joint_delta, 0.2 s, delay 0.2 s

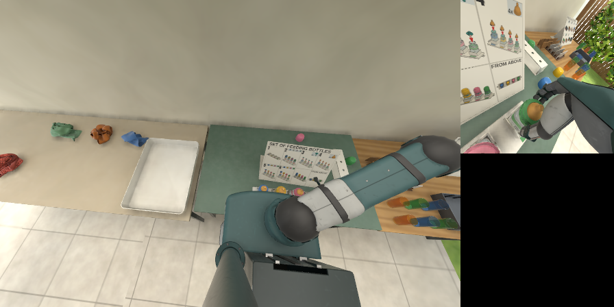R joints 62 63 129 -40 15, 257 -315 134, 8 19 -98, 27 -95 -16, 59, tips 15 10 125, 24 84 126, 6 84 125. Torso joints 924. Base. Camera 4 178 1037, 46 4 -88, 9 -100 0

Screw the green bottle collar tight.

R451499505469013501t500500500i500500500m500500500 B500500500
